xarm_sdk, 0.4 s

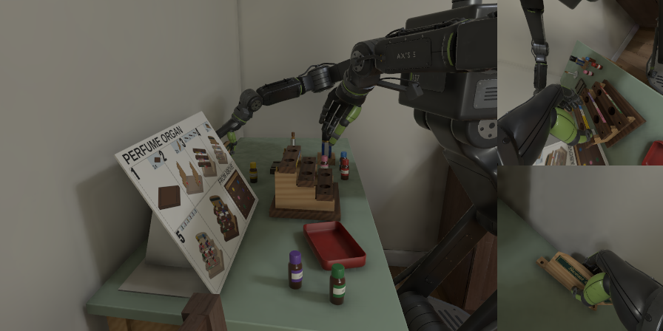R 632 -330 839, -1 0 -100, 99 -11 -1, 19, tips 15 30 124, 21 63 125, 4 64 125, -13 65 122, -27 66 109. L 356 76 992, 39 -17 -90, 33 94 -3, 53, tips 15 -13 125, 21 -81 126, 4 -80 125, -12 -81 122, -27 -83 109. Base. Camera 594 846 1185, -4 -95 -31, -100 5 -4
right.set_servo_cartesian([632.1, -329.5, 838.6, -179.6, 0.3, 83.5])
right.set_gripper_position(167)
right.move_thumb(15.2, 29.9, 123.7)
right.move_index(20.6, 63.4, 125.0)
right.move_middle(3.8, 64.2, 125.0)
right.move_ring(-12.8, 64.7, 121.6)
right.move_little(-27.4, 66.3, 109.0)
left.set_servo_cartesian([355.9, 76.1, 991.8, -177.9, 25.2, 161.4])
left.set_gripper_position(466)
left.move_thumb(14.9, -13.0, 124.6)
left.move_index(20.7, -80.9, 125.8)
left.move_middle(3.7, -80.3, 125.3)
left.move_ring(-12.4, -80.6, 121.8)
left.move_little(-27.1, -82.9, 108.8)
base.move(0.0, 0.0, 0.0)

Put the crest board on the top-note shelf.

right.set_servo_cartesian([632.2, -329.2, 836.7, -179.7, 0.2, 83.5])
right.set_gripper_position(116)
right.move_thumb(15.4, 33.8, 124.5)
right.move_index(20.6, 57.7, 125.0)
right.move_middle(3.9, 59.2, 125.0)
right.move_ring(-12.8, 59.7, 121.6)
right.move_little(-27.4, 62.3, 108.9)
left.set_servo_cartesian([355.6, 76.2, 991.6, -177.8, 25.2, 161.4])
left.set_gripper_position(464)
left.move_thumb(15.0, -12.9, 124.7)
left.move_index(20.6, -81.1, 125.8)
left.move_middle(3.7, -80.7, 125.3)
left.move_ring(-12.4, -80.6, 121.9)
left.move_little(-27.5, -83.3, 109.1)
base.move(-0.1, 0.2, 0.0)
